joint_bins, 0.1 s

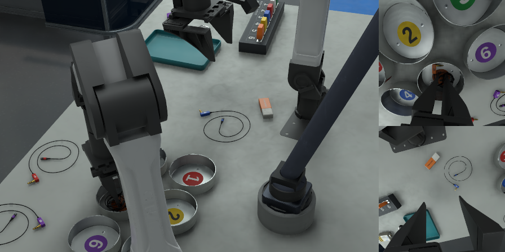R joints 12 -2 102 85 89 12, 251 -249 146, -9 -1 -100, 1 100 -1, 75. L joints 41 18 109 54 90 5, 274 113 14, -1 2 -100, 59 81 0, 13. Camera -230 690 781, 40 -67 -62, -87 -48 -5

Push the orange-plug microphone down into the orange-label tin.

128 128 128 128 128 128 255 128 128 128 128 128 128 43
